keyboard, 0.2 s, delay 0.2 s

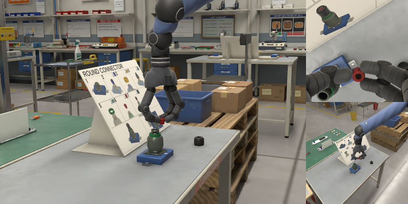R 22 301 1248, 0 100 -1, 83 1 56, 11, tips 0 -19 158, 15 14 160, -15 16 160. Camera 1246, 0 19 98, 100 2 0

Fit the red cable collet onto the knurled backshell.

> a9 s29 q5 x11
